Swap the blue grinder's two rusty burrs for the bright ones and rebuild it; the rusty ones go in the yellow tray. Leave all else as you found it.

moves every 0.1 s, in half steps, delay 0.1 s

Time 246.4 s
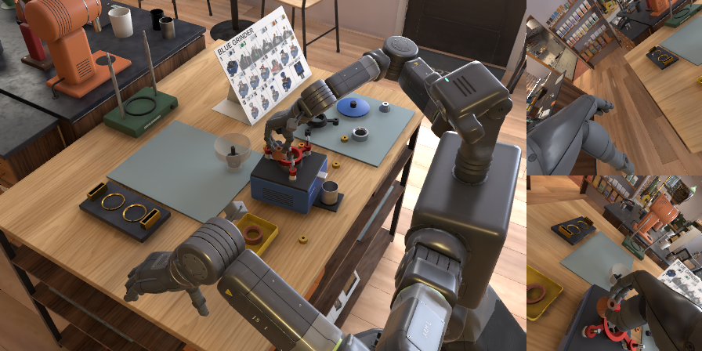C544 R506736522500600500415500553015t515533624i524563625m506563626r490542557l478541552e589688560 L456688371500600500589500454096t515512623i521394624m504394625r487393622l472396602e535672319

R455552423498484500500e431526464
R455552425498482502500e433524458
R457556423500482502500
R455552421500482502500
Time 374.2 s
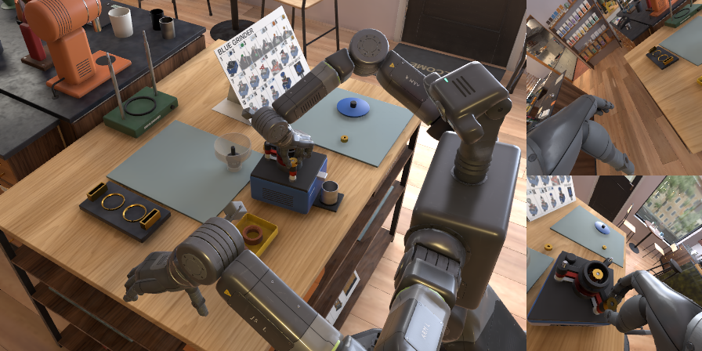C544 R517744519500600500573500568016t516531624i523564625m506562624r490543556l478542551e563667533 L456688371500600500589500454096t515512623i521394624m504394625r487393622l472396602e535672319

hold
Rt501507498i499496499m500498499
R502498504500490500500t501500500i500501500m500501500
R502498504500454502500t500499500
R502498502500414502500t500499500i500502500m500502500
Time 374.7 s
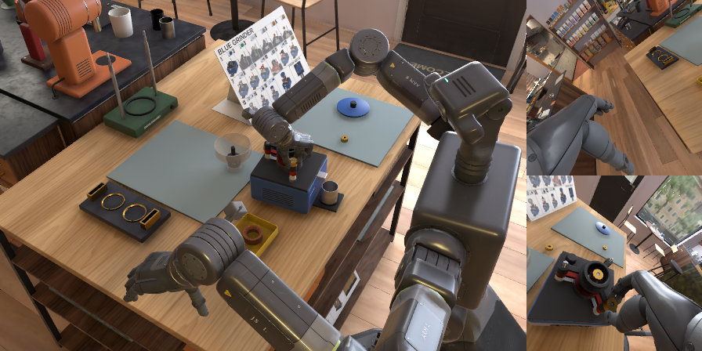C544 R517744520500600500570500571019t515529624i523564625m506562624r490543556l478542551e563667533 L456688371500600500589500454096t515512623i521394624m504394625r487393622l472396602e535672319

R504498502500388500500t500499500i500502500m500502500e540472523
R504498500500382500500t500498500i500503500m500503500
R502498500500382500500t500498500i500502500m500503500e561478540
R502498500500382500500t500498500i500501500m500501500
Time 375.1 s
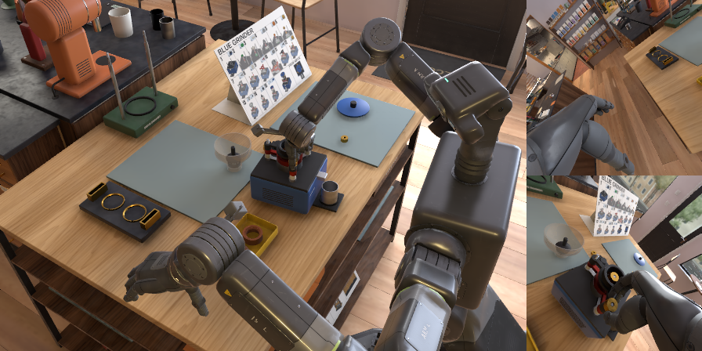C544 R517744520500600500494500600024t516527624i523567625m506566624r490543556l478542551e574662540 L456688371500600500589500454096t515512623i521394624m504394625r487393622l472396602e535672319

R502498502500384500500t500498500m500501501r500499502l500499501e580498559
R502498502500384500500m500502501
R502500500498384500500l500499501e597542576
R502500502498384500500r500500502l500500502
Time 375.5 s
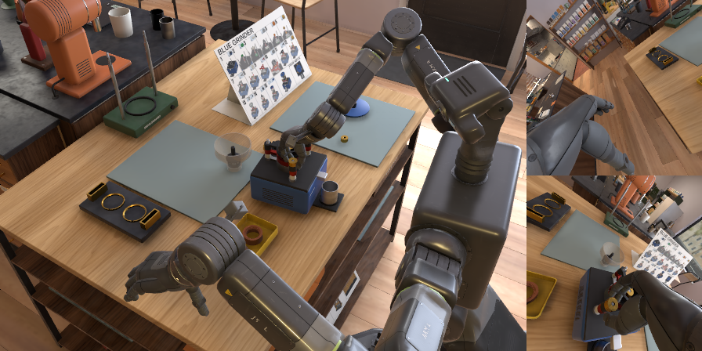C544 R517744520501600501431500573027t515525624i523568625m506567624r490542557l478541552e586662549 L456688371500600500589500454096t515512623i521394624m504394625r487393622l472396602e535672319

R502498504498394502500i500501500m500501500l501499505
R500498502498404502500r500500502
R500500502498414500500r500500502l501499503e550522523
R500500502498420500500l500500502
